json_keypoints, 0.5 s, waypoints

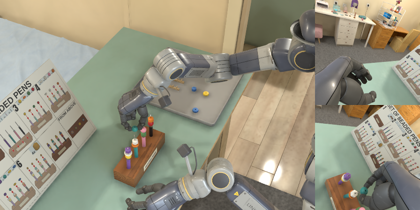R 566 -38 181, -4 0 -100, 97 25 -4, 5, tips 16 32 124, 16 60 126, 7 44 67, -10 41 60, -22 41 55. L 526 191 160, 73 -37 -57, -45 -89 0, 25, tips 15 -27 124, 21 -66 125, 4 -67 125, -12 -67 122, -27 -69 109. Base. Camera 393 808 1111, 9 -71 -70, -99 -12 0
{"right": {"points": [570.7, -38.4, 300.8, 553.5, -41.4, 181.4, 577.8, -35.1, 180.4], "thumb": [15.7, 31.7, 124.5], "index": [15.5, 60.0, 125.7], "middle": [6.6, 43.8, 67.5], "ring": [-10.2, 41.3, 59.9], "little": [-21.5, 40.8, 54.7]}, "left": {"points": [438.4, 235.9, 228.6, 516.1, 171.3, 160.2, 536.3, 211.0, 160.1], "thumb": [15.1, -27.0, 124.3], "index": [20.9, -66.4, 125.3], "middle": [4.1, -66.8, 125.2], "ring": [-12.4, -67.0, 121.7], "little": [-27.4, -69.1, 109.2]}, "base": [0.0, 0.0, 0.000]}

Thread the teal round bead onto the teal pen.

{"right": {"points": [581.4, -40.1, 278.3, 557.6, -41.5, 160.3, 576.8, -36.4, 158.0], "thumb": [15.9, 37.8, 122.7], "index": [16.7, 54.3, 123.5], "middle": [6.6, 43.7, 67.2], "ring": [-9.9, 41.1, 60.2], "little": [-20.9, 39.9, 55.3]}, "left": {"points": [438.5, 235.7, 228.4, 516.0, 171.0, 159.9, 536.4, 211.1, 159.8], "thumb": [15.1, -26.8, 124.3], "index": [20.9, -67.0, 125.5], "middle": [4.1, -66.7, 124.8], "ring": [-12.4, -67.1, 121.7], "little": [-27.3, -69.1, 109.2]}, "base": [-0.1, -0.1, 0.000]}
